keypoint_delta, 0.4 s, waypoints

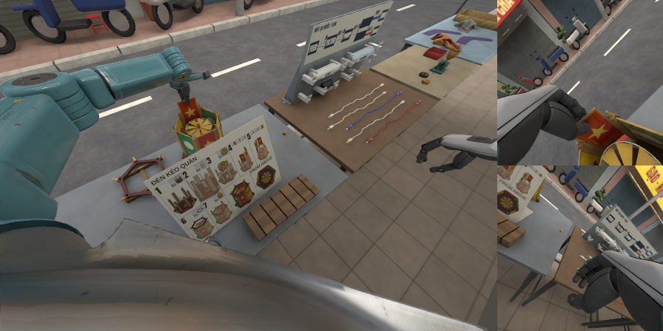R 540 409 281, 1 100 3, -36 -2 93, 21, tips 15 29 124, 24 65 125, 6 65 125. L -257 422 605, -4 100 4, 53 6 -85, 0, tips 15 -39 124, 24 -54 126, 7 -54 126. Base. Head 15 56. Camera 646, 0 83 56, 100 0 0

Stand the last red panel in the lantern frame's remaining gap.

R500500500502500496499500504t500500500i500500500m500500500 L500543499498501505503501498t501493498i499504499m500504498 B500500500 E499500
